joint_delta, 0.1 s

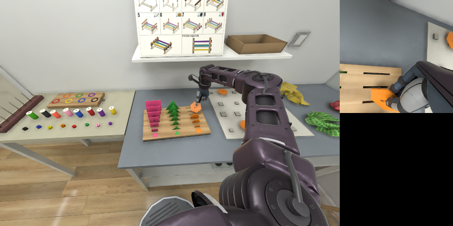R joints 95 60 -113 62 -82 74 -122, 500 -432 87, -30 46 -83, 44 -71 -55, 0, tips 12 28 104, 20 40 105, 5 40 103, -9 35 50, -18 34 46. Torso joints 636. Base. Head -28 47. Camera 121 -41 557, 60 -32 -73, -47 -88 0

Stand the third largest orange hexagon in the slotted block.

R500498504524476482432500t500505499i500500500m500498499r500500499l501500499 B500500500 E500500
